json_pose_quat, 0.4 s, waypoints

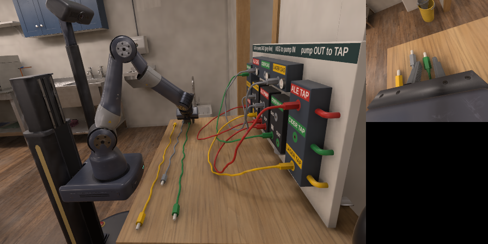R 408 317 16, 2 71 -70, 100 -2 0, 31. Base. Camera 489 -757 404, -10 94 -34, 99 7 -10
{"arm": {"position": [0.408, 0.317, 0.016], "rotation": [0.269, -0.658, -0.647, -0.276], "gripper": 0.031}, "base": [0.000, 0.000, 0.000]}

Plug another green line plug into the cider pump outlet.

{"arm": {"gripper": 0.000}}
